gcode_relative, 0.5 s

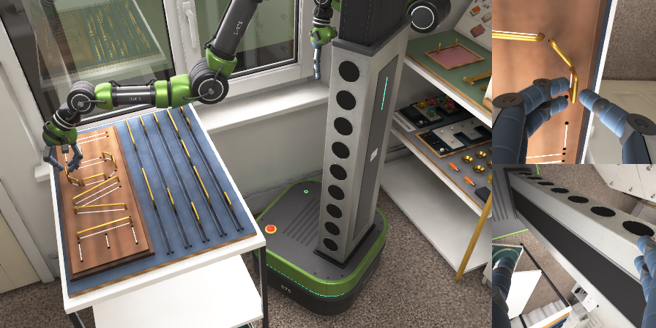R 66 -144 910, -65 27 -71, -76 -20 62, 126, tips 0 -75 146, 12 74 147, -12 74 147. L 475 698 860, 9 14 -99, 50 85 17, 11, tips 0 14 145, 12 -13 146, -12 -13 146. Base. Camera -614 1145 1754, 49 -56 -67, -78 -62 -5

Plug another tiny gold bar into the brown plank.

T2 G91 G1 X-0.1 Y0.1 Z-10.2 A-2.3 B1.3 C0.0 S0.0
T2 M100 (thumb) 0.0 -4.1 0.0
T2 M100 (index) 0.0 4.1 0.1
T2 M100 (middle) 0.0 4.3 0.1
